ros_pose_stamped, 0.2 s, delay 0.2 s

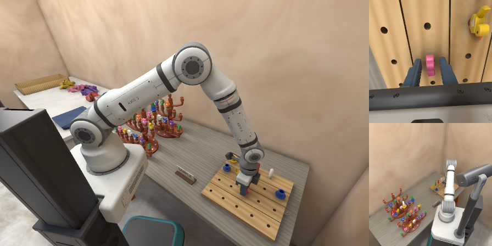R 134 -549 28, 0 -1 -100, 88 -48 0, 32. Base. Camera -350 -426 667, 82 20 -53, 19 -98 -8
pose: {position: {x: 0.1344, y: -0.5490, z: 0.0281}, orientation: {x: 0.861, y: 0.509, z: -0.001, w: 0.003}}
gripper: {position: 0.0324}
base: {forward: 0.0000, left: 0.0000, turn_left: 0.000}

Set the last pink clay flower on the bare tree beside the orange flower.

pose: {position: {x: 0.1345, y: -0.5489, z: 0.0236}, orientation: {x: 0.859, y: 0.513, z: -0.001, w: 0.004}}
gripper: {position: 0.0004}
